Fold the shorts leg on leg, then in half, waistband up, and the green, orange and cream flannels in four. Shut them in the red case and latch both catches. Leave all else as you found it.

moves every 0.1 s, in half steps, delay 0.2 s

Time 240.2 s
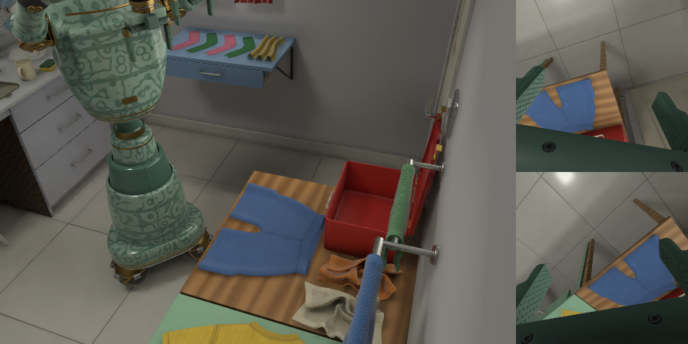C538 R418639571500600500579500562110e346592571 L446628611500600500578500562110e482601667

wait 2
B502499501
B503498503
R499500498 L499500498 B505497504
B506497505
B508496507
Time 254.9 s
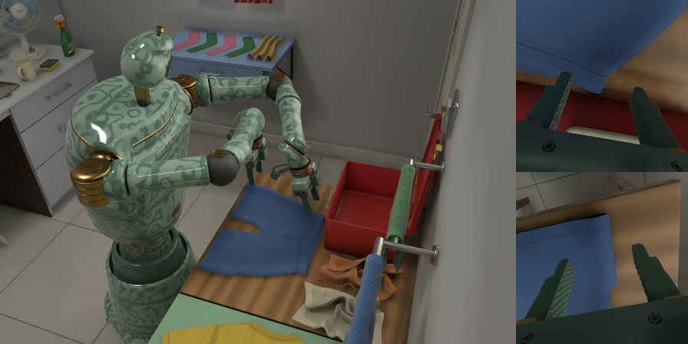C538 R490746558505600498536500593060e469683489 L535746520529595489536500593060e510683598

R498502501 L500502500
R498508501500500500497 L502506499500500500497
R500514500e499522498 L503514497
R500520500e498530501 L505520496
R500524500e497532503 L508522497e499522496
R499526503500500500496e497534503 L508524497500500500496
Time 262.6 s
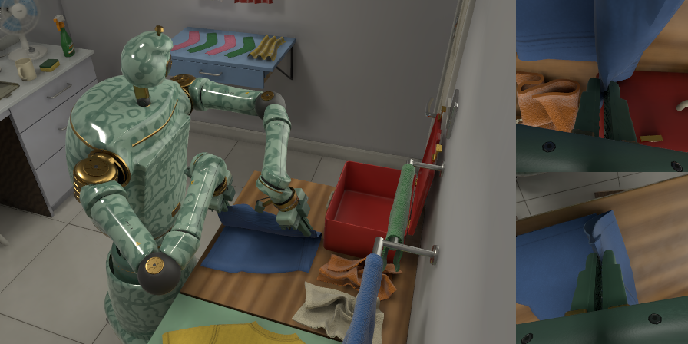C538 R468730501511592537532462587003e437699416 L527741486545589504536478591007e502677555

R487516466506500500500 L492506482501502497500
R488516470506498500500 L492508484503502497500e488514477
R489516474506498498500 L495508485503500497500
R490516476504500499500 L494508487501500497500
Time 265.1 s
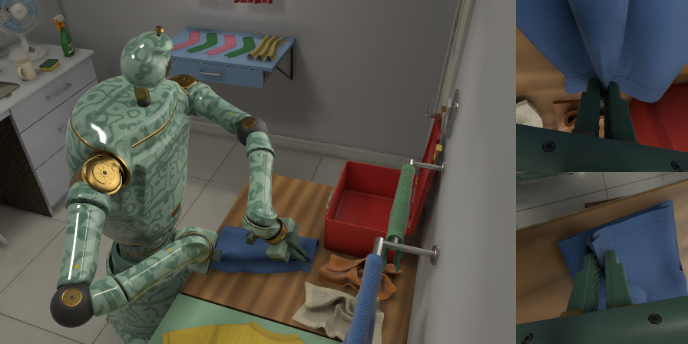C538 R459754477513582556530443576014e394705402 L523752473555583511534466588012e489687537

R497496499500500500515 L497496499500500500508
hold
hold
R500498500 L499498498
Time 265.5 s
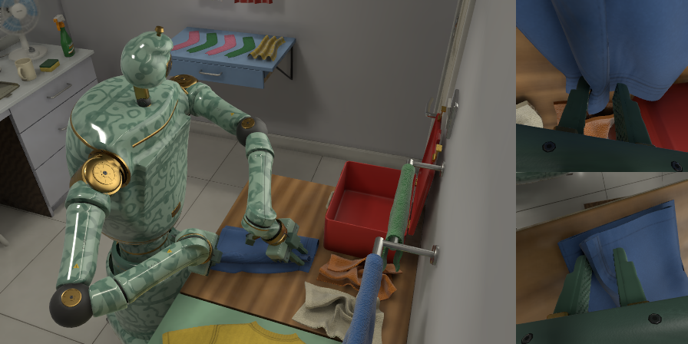C538 R459754476513581557530442576024e394705402 L523752473555583511534466588024e488687536

hold
L498498501
hold
hold
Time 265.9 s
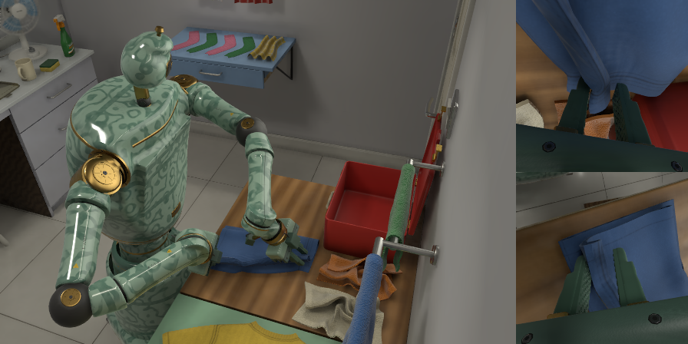C538 R459754476513581557530442576024e394704402 L523752473555583511534466588024e488687536

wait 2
R497498497496500501500 L499500496496500501500
R496498493492500503500 L495500491492500503500
R494500487491500503500 L493498485491500503500
R492500482491500503500 L491498480489500504500
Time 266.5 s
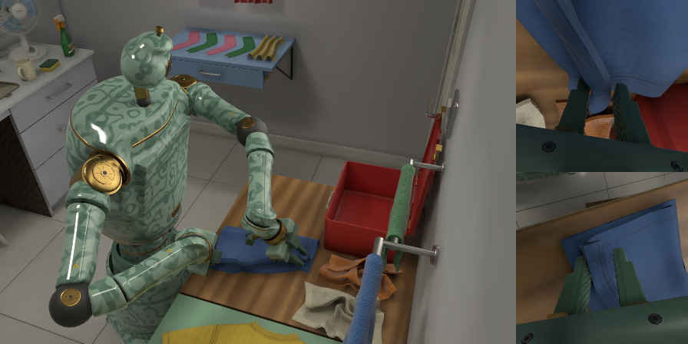C538 R459754475512583555530444577024e394704402 L522752472554584510534468588024e488687536

R491498478491500503500 L487500475487500504500
R490498476489500506500 L487500473487500506500
R489498472487498506500 L487500475485500507500
R489500472487498504500 L488500477485500505500
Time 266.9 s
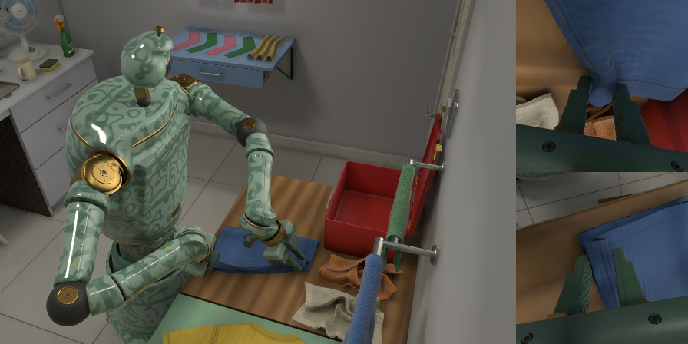C538 R457754471510587549532451581024e393702402 L520752467551586502535477591024e488688536

R489500474487500504500 L490498482485500505500
R492496475487502504505 L491496490485500505505
R492486475493504504500 L494488500491500505500
R494474475499508504507 L492476507495500504500
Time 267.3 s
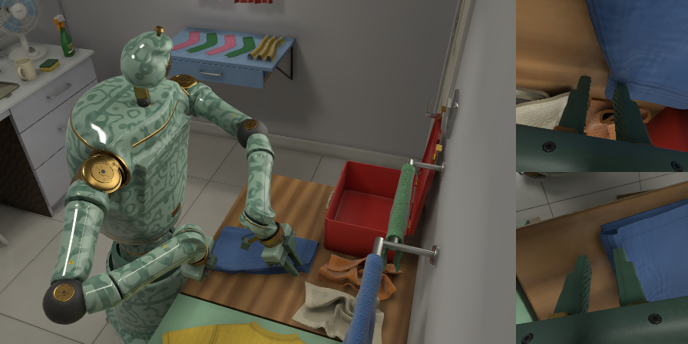C538 R455754465506591540533460586024e392700401 L518752462547588493535489593025e489689537

R494460470499512504500 L489458512497500503500e520480521
R498450473499512503503 L489444516499500504505
R504446480501512502500 L490440520499500504500
R507450483501512504503 L490442522499500504503
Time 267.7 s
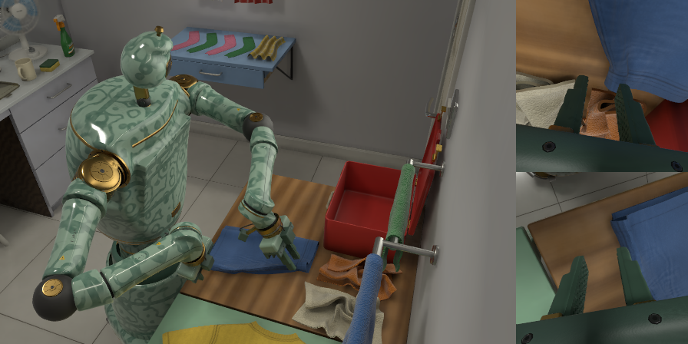C538 R454747459506592538540463584034e389695400 L516745464545589489536494593034e493686541

R515454487500518506500 L497444530499500504500
R520458491501526508503 L505446540499500504500
R527460491501528510500 L511448553502500506500
R532462489501528510500 L517448564502500506505
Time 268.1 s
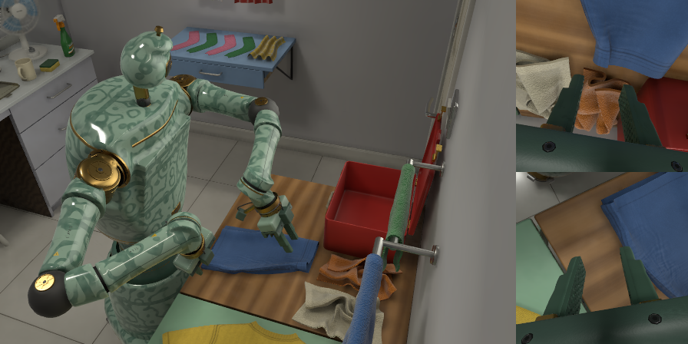C538 R456736455508593537552464578040e388691400 L515732470542590488536495593037e498677547

R534464489503526508500 L522450573502498506500e530472572
R534466487503526508505 L522454579502498506503e527476575
R534470487501526508500 L522460579e521474577
R532474489500524506500 L519468576502500506500e517480577
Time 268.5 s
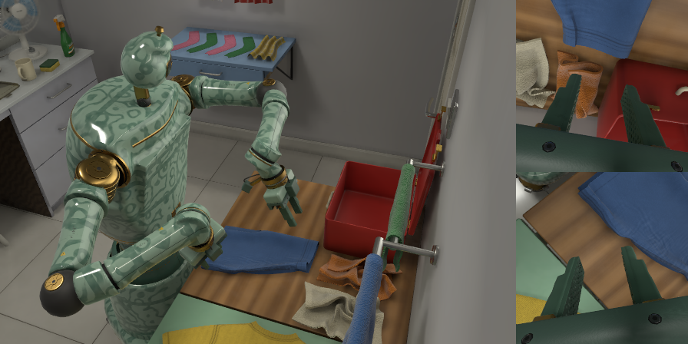C538 R463728452509592537570467564045e394691400 L518721485538592489536496593045e504670561

R530478490502524506500 L514476575503500508500e514488573
R530480490503522508503 L512484576503500509503e511492570
R530480490503522508500 L512484580503498509500e507496573
R531482492500522506500 L511484585503498509500e502492577
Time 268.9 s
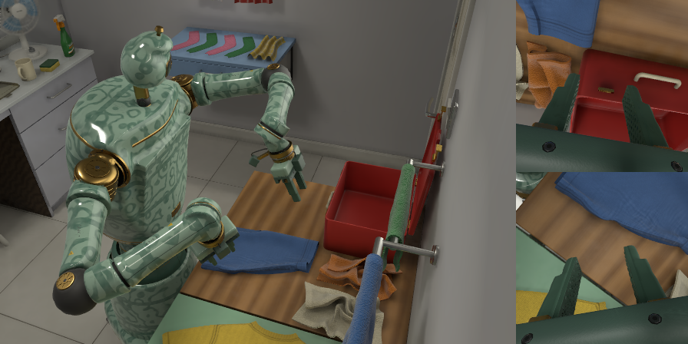C538 R471722449511593536582471549048e401691400 L522715502534593489537497593048e508666578

R533482491500522506500 L508486588503500509500e498494583
R531482492503524508503 L506488589503500509503
R532484494502522506500 L505490587503498509500
R530486494502520506500 L505490585503498509500
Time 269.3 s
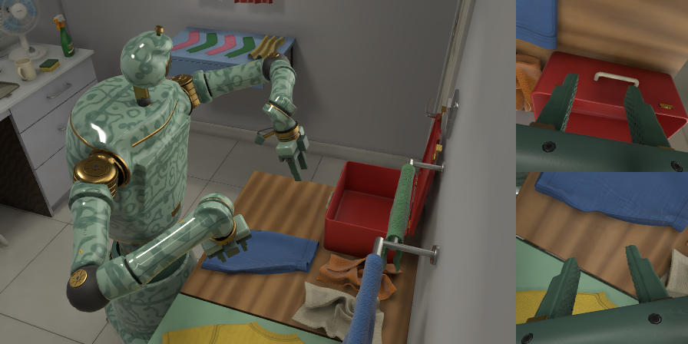C538 R478718447512593536591476533051e407690401 L524711520528596491536499593051e509664596

R528486495502520506500 L503492579503500509500
R524488496502520506504 L500492571503500508503
R520490496502518506500 L501494561503500508500
R516490497501516504500 L502494550503500508500
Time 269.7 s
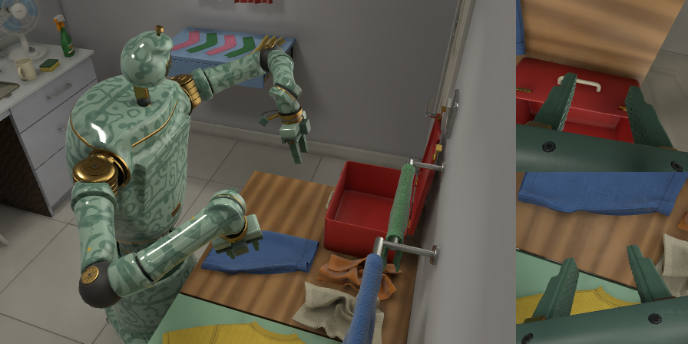C538 R485715446513593536596480518055e413689403 L525709538521597492536500593054e506664613

R511492496501514504500 L501496535502498506500
R508496497501512504500 L499498523501498504500
L499498511
L499498503503500501503
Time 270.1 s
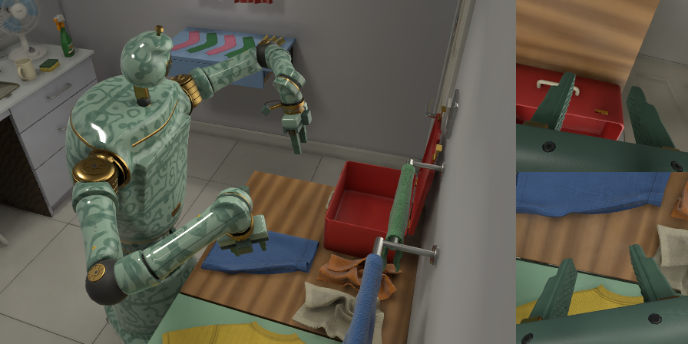C538 R488714445513593535599484506055e417689404 L526709548517598493536501593054e502664622

R498498501
hold
hold
hold
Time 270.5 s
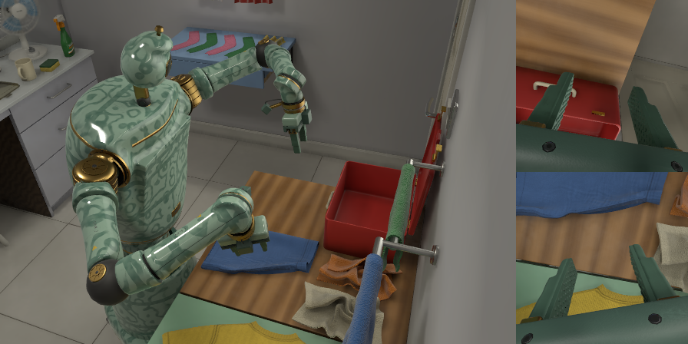C538 R488714445513593535599484504055e417689404 L526708549516599494536500593057e502664623

B501500500
B504500500
B509500500
B513500500
B516500500
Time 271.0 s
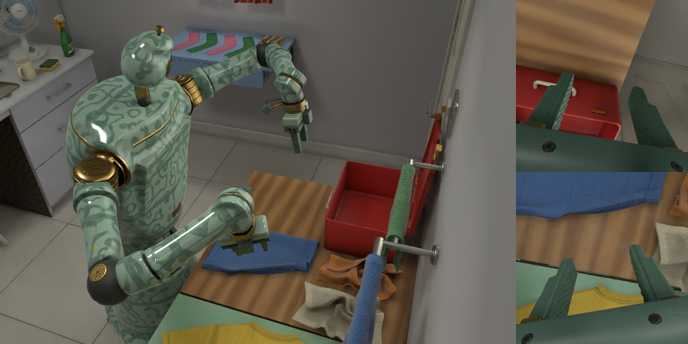C538 R489713445514593535599484504055e418689403 L526708548516599494536500593057e503664622

B518500500
B519500500
B519500501
B518500501
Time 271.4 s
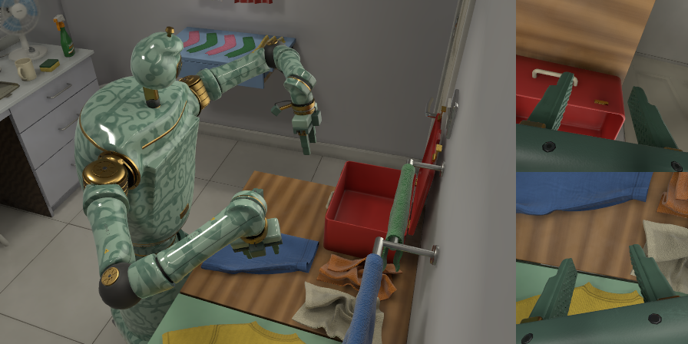C538 R496714442513593535599484504055e424689401 L534708546516599494536500593057e509664620

B516500500
B512500500
B508500500
hold
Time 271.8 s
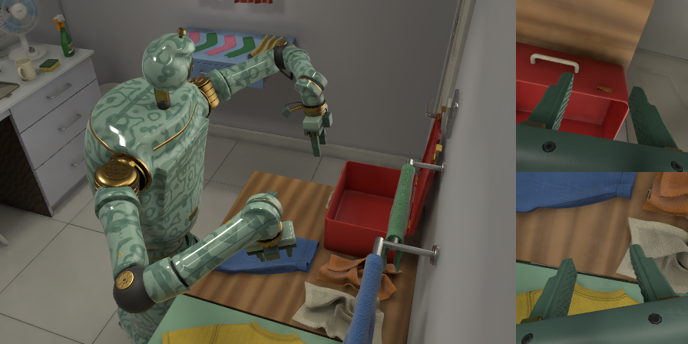C538 R504714440513593535599484504055e432689398 L541709543516599494536500593057e516664617

hold
hold
hold
hold
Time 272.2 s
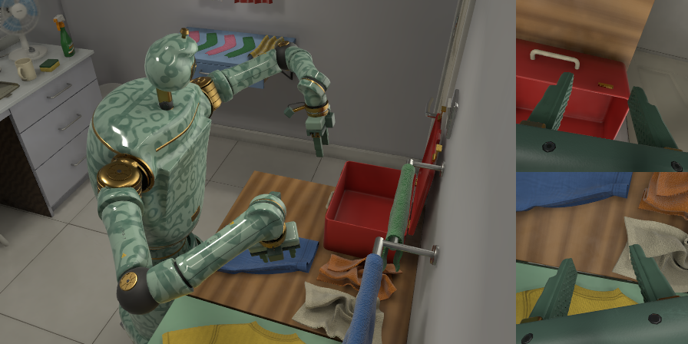C538 R505713439513593535599484504055e434689398 L542708543516599494536500593057e518664617

R499498498498502494500 L495500497499494503503
R498498494497504491500 L491500492497486503505
R499498490496504489500 L484502484497482503500
R499498485494504487500 L478504478497480505504
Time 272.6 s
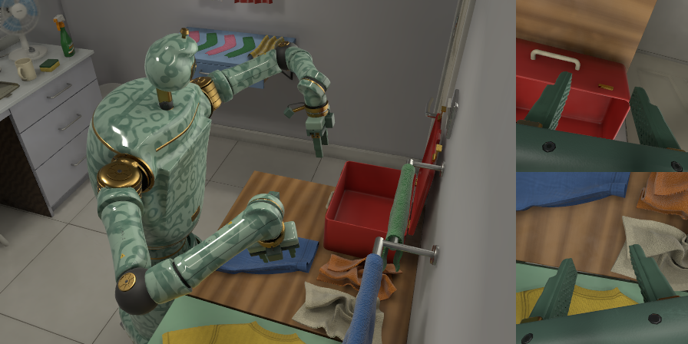C538 R505713439516593534598481503055e433689398 L542709543515599494532501595062e518664617

R502498480492506484500 L472506471496476508500
R501496479494508483500 L467508464496476508503
R500496475494506483500 L463508459496474506500
R501496472492506482497 L460510456496472506503
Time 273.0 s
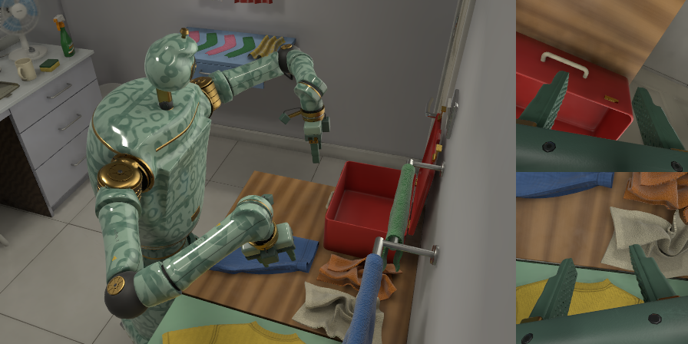C538 R505713435528592529596471500055e428689396 L537710537512599494516504599069e520665613

R503496472491508480500 L457512453494472508500
R503494470493508479500 L455514452494472508503
R504494467493508479500 L454514450494470508500
R504496467491508480500 L454514450494470508503
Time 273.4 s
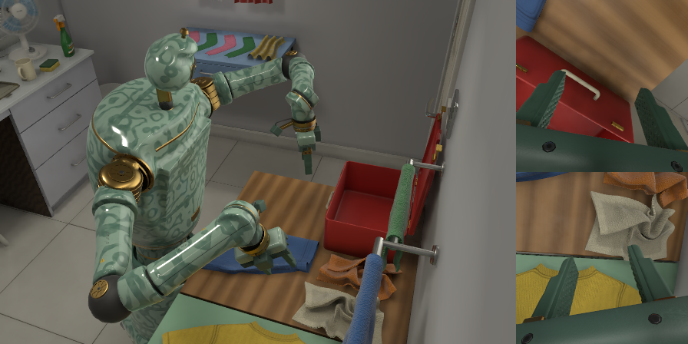C538 R506712429542588522590457497052e420690394 L528713527508599492494508600075e523667604

R505494469491508480500 L456514449494470508500
R505494471492508477500 L457516451492468509504
R506494473492508477500 L459518452492468509500
R505494477491508480497 L462518456494470508503
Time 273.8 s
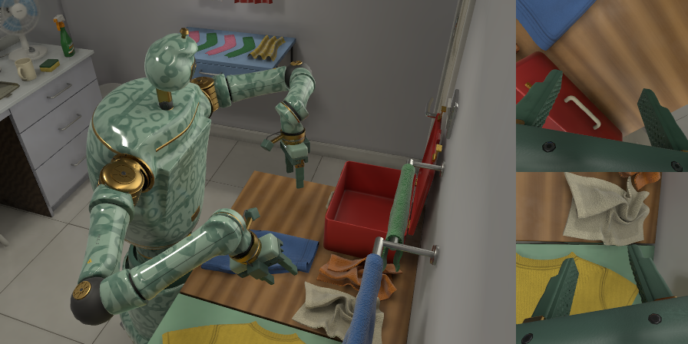C538 R507711422557581514582443495052e412690394 L518716515504599490470511595082e526671593

R506494479491508480497 L465516459494470508500
R506494481493508479500 L469518464494470508500
R510492484494504477500 L472522467496474508500e499536465
R510492486498500473500 L474526466498478507500
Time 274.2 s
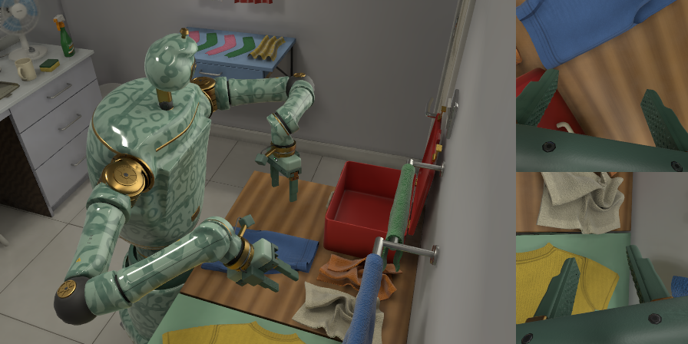C538 R509710416570571505572430495049e404690393 L510720506500599486448512585085e527677584

R510492484499498471500 L474534466498476507500
R510490486498498469500 L474540466500476506503
R511488488498498469500 L474544466500476506500
R512488485498498469500 L474546466498476507504
